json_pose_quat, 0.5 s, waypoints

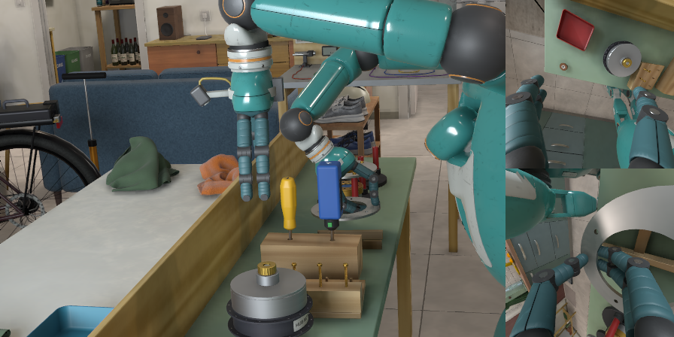R 292 -206 83, -64 3 -77, 77 -3 -64, 9, tips 0 -11 144, 12 15 147, -12 15 147. L 477 402 331, -1 0 -100, 0 -100 0, 126, tips 0 75 145, 12 -74 147, -12 -74 147. Base. Camera 385 1495 637, 9 -96 -26, -100 -7 -7
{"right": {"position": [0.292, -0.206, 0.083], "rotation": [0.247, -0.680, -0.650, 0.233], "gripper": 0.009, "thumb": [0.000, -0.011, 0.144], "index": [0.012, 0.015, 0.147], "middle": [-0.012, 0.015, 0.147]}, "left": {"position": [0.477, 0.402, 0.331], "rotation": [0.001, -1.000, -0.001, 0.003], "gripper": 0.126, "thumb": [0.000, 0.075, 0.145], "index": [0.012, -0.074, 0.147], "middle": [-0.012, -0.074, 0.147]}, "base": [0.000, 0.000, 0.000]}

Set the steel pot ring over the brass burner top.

{"right": {"position": [0.323, -0.383, 0.150], "rotation": [0.181, -0.502, -0.797, 0.283], "gripper": 0.000, "thumb": [0.000, -0.006, 0.142], "index": [0.012, 0.007, 0.143], "middle": [-0.012, 0.004, 0.143]}, "left": {"position": [0.477, 0.402, 0.330]}}
